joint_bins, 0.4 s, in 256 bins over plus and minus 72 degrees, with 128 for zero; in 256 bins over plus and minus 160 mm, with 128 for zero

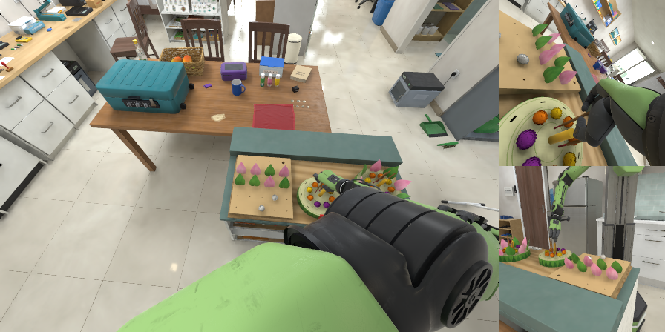R joints -39 52 82 1 37, 286 -505 136, 18 -23 -96, 98 15 15, 6, tips 18 32 106, 18 62 108, 6 43 70, -10 40 65. Torso joints 936. Base. Head -28 58. Camera 110 -32 897, 47 -25 -85, -47 -88 0

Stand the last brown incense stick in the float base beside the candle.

121 138 136 124 138 16 128 128 128 128 128 128 128 129 131 128 128 129 128 128 128 128 128 128
